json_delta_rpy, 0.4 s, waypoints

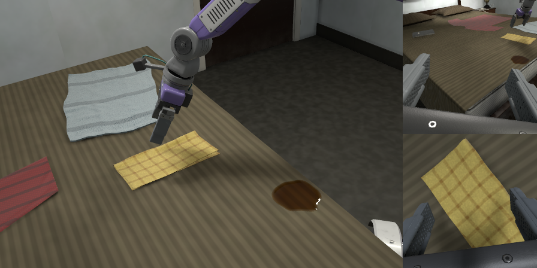R 133 -811 111, 16 -43 -89, -94 -34 0, 94. L 417 67 289, 7 -99 -7, -97 -5 -25, 94. Camera 870 -423 637, -77 -29 -56, -29 95 -9

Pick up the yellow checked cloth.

{"right": {"position": {"x": 0.3, "y": -3.0, "z": -7.0}, "rotation": {"roll": -0.5, "pitch": 0.1, "yaw": -1.0}}, "left": {"position": {"x": 0.0, "y": 0.2, "z": 0.0}}}
